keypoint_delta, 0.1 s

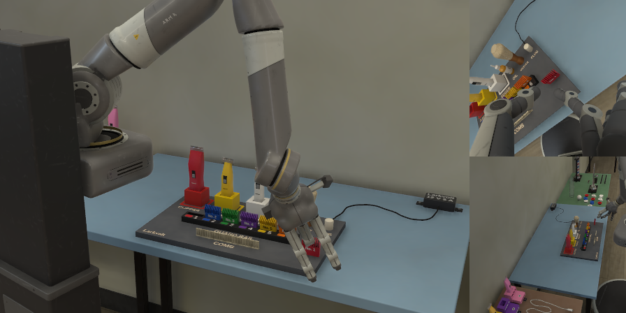R 160 620 1241, 27 77 58, 35 48 -80, 24, tips 0 -26 176, 30 125 157, 0 22 178, -30 124 157. Base. Camera 732, 0 33 94, 100 0 0

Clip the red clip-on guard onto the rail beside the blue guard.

R513492522494525473479517474t500501499i500501500m500498499r500500500 B500500500
